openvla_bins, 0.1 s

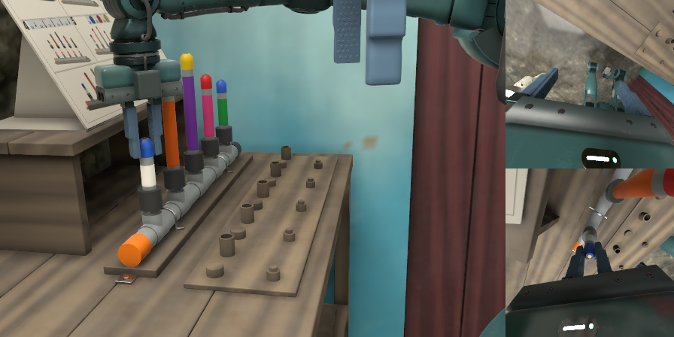R -155 -30 815, 4 96 29, 87 -18 47, 20. L 78 -81 401, 4 96 29, -2 -29 96, 110. Base. Camera 365, -4 -96 -29

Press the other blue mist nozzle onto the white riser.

128 128 128 128 128 128 94 128 128 128 128 128 128 255 128 128 128
